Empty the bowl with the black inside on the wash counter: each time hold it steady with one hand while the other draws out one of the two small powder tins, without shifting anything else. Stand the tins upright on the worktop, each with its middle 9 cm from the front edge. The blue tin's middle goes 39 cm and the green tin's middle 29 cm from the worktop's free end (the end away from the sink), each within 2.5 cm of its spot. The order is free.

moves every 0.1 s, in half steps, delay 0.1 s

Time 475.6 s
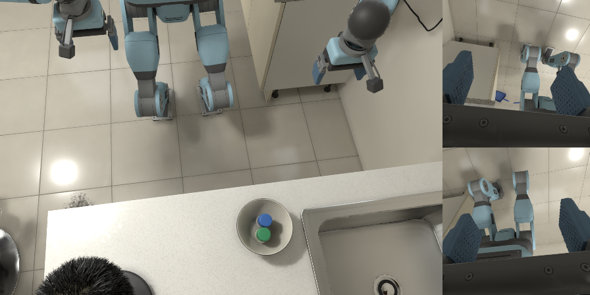C567 R429663379500600500401500487094e333633401 L575670364500600500401500487094e620638453

hold
R500504500 L500504500
R500516500e500516500 L500516500e500516500
R500530500e500530500 L500530500e500532500
R500542500e500540500 L500542500e500540500
R502550499e499546498 L502552499e502544499
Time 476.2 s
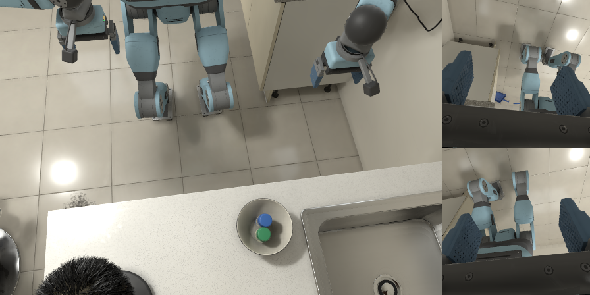C567 R429668379500600500401500487094e332637401 L575675364500600500401500487094e620641453

R500548500e499544498 L500548500e500544500
R500540500e500540500 L500540500e500540500
R500538500e500538500 L500536500e500538500
R500538500e500538500 L500538500e500538500
R500538500e500538500 L500538500e500538500
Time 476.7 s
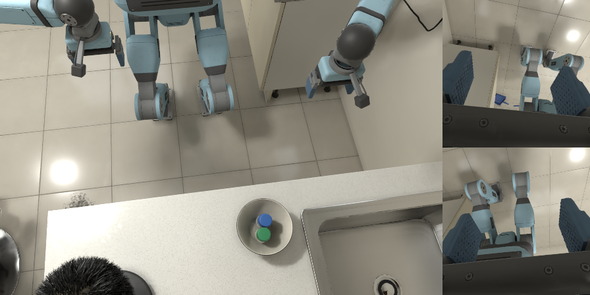C567 R429679379500600500401500487094e332648401 L575686364500600500401500487094e621652453

R500538500e500538500 L500538500e500538500
R500538500e500538500 L500536500e500538500
R500536500e500538500 L500536500e500538500
R500534500e500536500 L500534500e500536500
R500526500e501532502 L500526500e498532501
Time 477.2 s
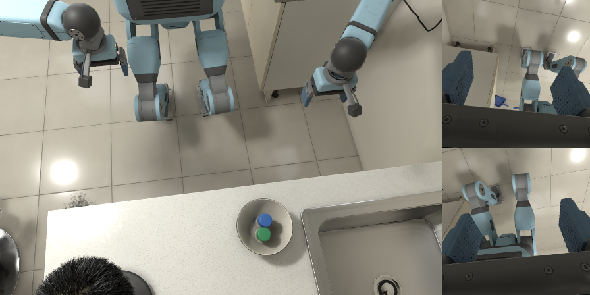C567 R429690379500600500401500487094e332659401 L575697364500600500401500487094e621663453

R500514500e501520502 L500514500e497520499
R500502500
hold
hold
L500502500
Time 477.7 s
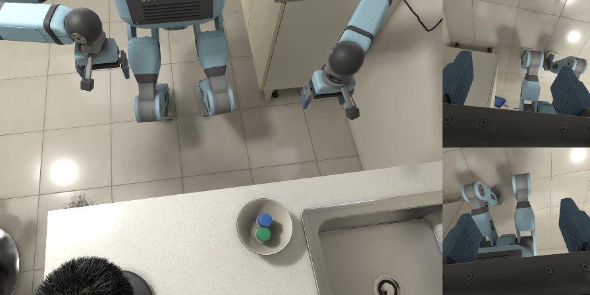C567 R429693379500600500401500487094e333663401 L575700364500600500401500487094e620667453

hold
R509504491497500499500 L496502491498502501500
R521506478492502497492 L490504478494504501500
R539512456486504493500 L481510458488508503500
R554516441481506491481 L473512440482512504490
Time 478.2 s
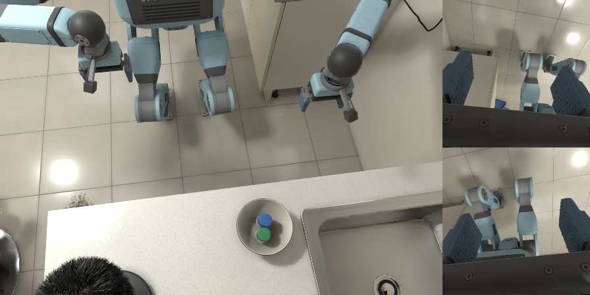C567 R432694375502600496401501488094e334663400 L574701361499600497401499489094e620668451

R566518431477508488500e547498472 L467514425478514505500
R571518424475508487489e551498473 L463516418475514507483
R572518422473508488500e553502472 L461516417474516505500e475508459
R574518421473508488489e555506471 L460514415474516505475e472508458
R572516422472508486500e556506473 L459514413472516506500e472514458
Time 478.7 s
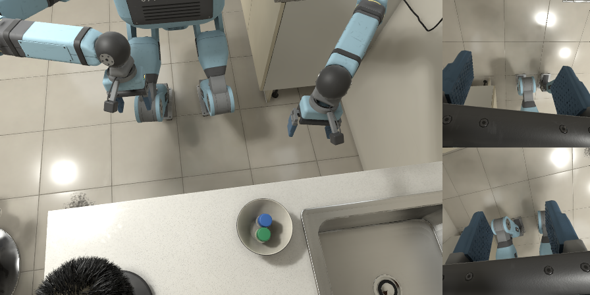C567 R449698358510597476401508493064e347663392 L565704342493597479400494502094e614670441

R572518422472508486489 L461514412472516506480e473520459
R572518422472508486500 L462514414475516507500e470522457
R574516421472508486489 L460514415475516507495e468522457
R572516422473508488500 L460516415472516506500e464524455
R573516423473508488500 L461514417474516505500
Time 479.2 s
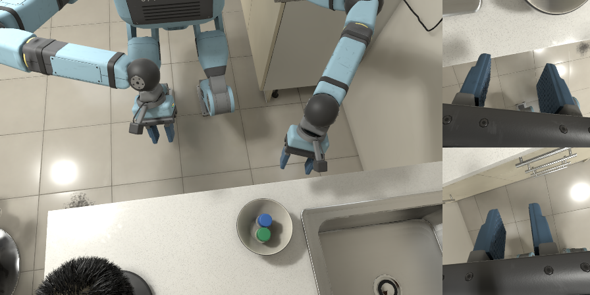C567 R470704334518585450402520498031e364666385 L553709317482588456403490521057e605675428

R573514423472508486500 L462514420476514506500
R572516422472508486500 L464516424478512505500
R570516422473508488500 L468518433484510503500
R571514424473506488500 L473518444488506503500
R571516424475506489500 L480518456e464510472
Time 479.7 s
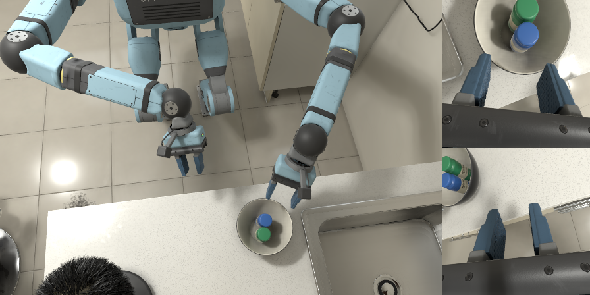C567 R490708313522567429405530499031e383672380 L543713297472578444406491534057e594683417

R570516427478506490500 L485518467e468508477
R563516435483504492500 L489512476e475508483
R555516442489504494500 L493510484
R545512454
R536512464497500497500 L499502498
